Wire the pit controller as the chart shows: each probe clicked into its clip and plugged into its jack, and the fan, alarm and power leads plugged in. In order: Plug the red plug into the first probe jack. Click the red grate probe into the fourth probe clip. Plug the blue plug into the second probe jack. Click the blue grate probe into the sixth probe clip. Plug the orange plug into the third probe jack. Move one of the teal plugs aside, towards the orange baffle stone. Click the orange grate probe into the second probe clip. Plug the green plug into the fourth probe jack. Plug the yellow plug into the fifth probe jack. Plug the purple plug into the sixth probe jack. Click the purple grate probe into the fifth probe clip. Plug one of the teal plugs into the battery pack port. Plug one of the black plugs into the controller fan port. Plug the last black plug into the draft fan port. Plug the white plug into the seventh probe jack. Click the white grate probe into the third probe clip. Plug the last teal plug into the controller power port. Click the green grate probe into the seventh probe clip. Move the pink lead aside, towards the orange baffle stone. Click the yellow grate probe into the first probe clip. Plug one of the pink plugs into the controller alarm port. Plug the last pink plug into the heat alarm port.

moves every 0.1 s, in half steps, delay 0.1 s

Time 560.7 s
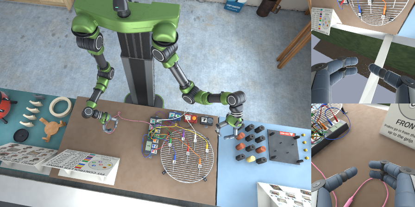C566 R423864357547570447420507440023t500479629i512520630m488519630e408823459 L596776318447555436585536461022t500520629i512481631m488481630e564800399

B490514500
R501498504500500500500 B483525500
L510500509 B477534500
B471542501
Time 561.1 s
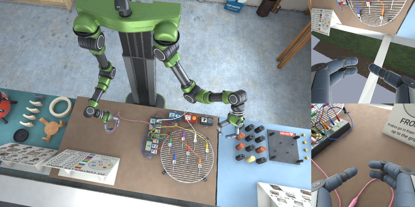C566 R428864359547570447420508440023t500479629i512520630m488519630e414823462 L600775320447556436585535461022t500520629i512481631m488481630e570800402

B467548501
B464551500
B463553500
B463552500
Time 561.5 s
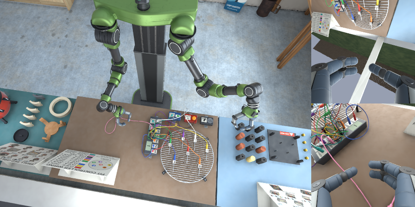C566 R451864371547570447421507440023t500479629i512520630m488519630e436823472 L624776332447555436585536461022t500520629i512481631m488481630e592800413

B465550500
B468545501
B473539501
B479531500
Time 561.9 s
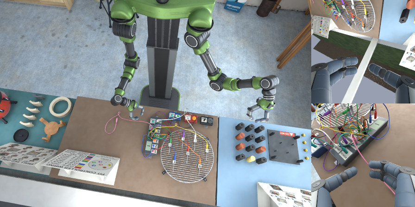C566 R475864382547570447421507440023t500479629i512520630m488519630e460823484 L648776344447555436585536461022t500520629i512481631m488481630e615800424

B485522500
B492512500
hold
hold
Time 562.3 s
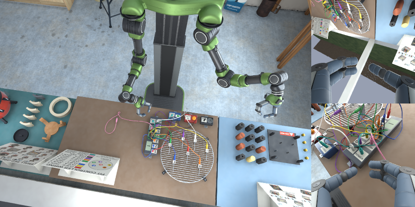C566 R487864388547570447421507440023t500479629i512520630m488519630e471823489 L660776350447555435585536461022t500520629i512481631m488481630e626800430

hold
hold
hold
hold
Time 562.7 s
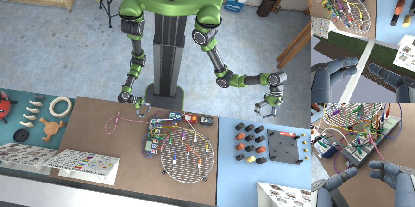C566 R485864387547570447421508440023t500479629i512520630m488519630e471823489 L658776349447555436585536461022t500520629i512481631m488481630e626800430

hold
hold
hold
hold
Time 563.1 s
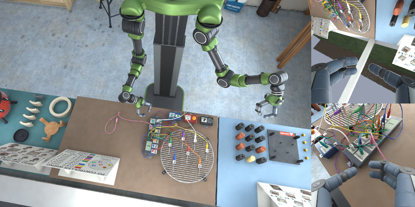C566 R486864388547570447421507440023t500479629i512520630m488519630e471823489 L659776349447555436585536461022t500520629i512481631m488481630e627800430

hold
hold
R475502500507508506500
R446508494515516514500
